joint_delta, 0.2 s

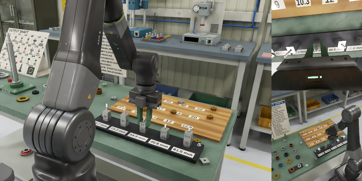R joints -6 31 111 0 38 6, 427 -23 45, -1 0 -100, 0 -100 0, 23. Torso joints 381. Base. Camera -254 -365 468, 81 45 -37, 50 -87 2

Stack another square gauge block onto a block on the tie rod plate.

R500504500499495501514 B500500500
